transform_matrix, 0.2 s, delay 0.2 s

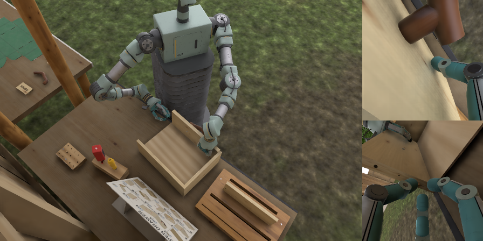R 298 -200 808, 90 40 -16, -14 -7 -99, 17, tips 0 -16 147, 14 8 147, -14 8 147. L 590 -60 823, 0 1 -100, -41 91 1, 14, tips 0 22 146, 7 -10 142, -6 -10 142. Base. Camera 1101 -432 2141, -48 20 -86, 35 94 2
right matrix: 0.408 -0.140 0.902 0.298 -0.913 -0.067 0.403 -0.200 0.004 -0.988 -0.155 0.808; gripper: 0.017; thumb: 0.000 -0.016 0.147; index: 0.014 0.008 0.147; middle: -0.014 0.008 0.147
left matrix: -0.911 -0.412 -0.002 0.590 -0.412 0.911 0.006 -0.060 -0.001 0.006 -1.000 0.823; gripper: 0.014; thumb: 0.000 0.022 0.146; index: 0.007 -0.010 0.142; middle: -0.006 -0.010 0.142
base: 0.000 0.000 0.000

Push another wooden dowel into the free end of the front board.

right matrix: 0.408 -0.133 0.903 0.340 -0.913 -0.066 0.403 -0.280 0.006 -0.989 -0.148 0.827; gripper: 0.016; thumb: 0.000 -0.017 0.147; index: 0.014 0.009 0.147; middle: -0.015 0.008 0.147
left matrix: -0.911 -0.412 -0.003 0.590 -0.412 0.911 0.007 -0.061 0.000 0.007 -1.000 0.851; gripper: 0.046; thumb: 0.000 0.042 0.147; index: 0.028 -0.019 0.146; middle: -0.028 -0.020 0.145
